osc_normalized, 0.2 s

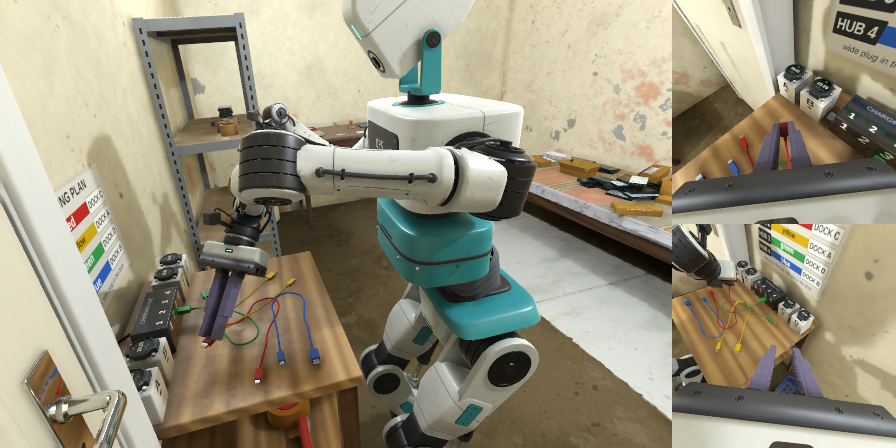R 466 -300 191, 49 52 -70, 73 -68 0, 29. L 515 126 67, 38 59 -71, 84 -54 0, 16. Base. Camera 347 692 511, -13 -90 -41, -98 17 -7

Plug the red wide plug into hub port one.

[0.000, 0.000, 0.000, 0.000, 0.000, 0.000, 0.55, 0.022, -0.067, -0.001, 0.005, -0.002, -0.223, 1.00, 0.000, 0.000, 0.000]
